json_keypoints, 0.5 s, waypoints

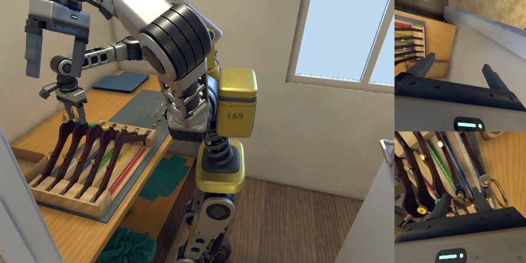R 521 -63 612, 0 0 -100, 90 -43 0, 55. L 302 305 957, 19 35 -92, 12 92 37, 110. Base. Camera -26 798 1166, 8 -83 -56, -99 -10 0
{"right": {"points": [520.9, -63.4, 732.2, 486.7, -46.9, 612.4, 554.4, -79.1, 612.1]}, "left": {"points": [279.3, 263.3, 1067.6, 309.5, 365.0, 981.7, 293.6, 245.4, 933.1]}, "base": [0.0, 0.0, 0.000]}

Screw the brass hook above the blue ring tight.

{"right": {"points": [521.0, -62.8, 731.4, 491.1, -86.1, 611.5, 550.2, -39.9, 611.3]}, "base": [-0.1, 0.1, 0.000]}
